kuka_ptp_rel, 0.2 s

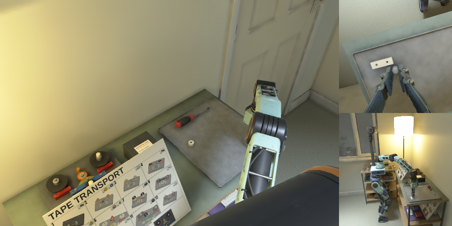R joints 60 71 5 45 -6 64 -54, 394 -578 30, 0 -1 -100, 2 100 -1, 15. Torso joints 373. Base. Camera -61 260 1056, 55 -47 -70, -65 -76 0

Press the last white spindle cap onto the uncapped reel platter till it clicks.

GRIP(8.0)
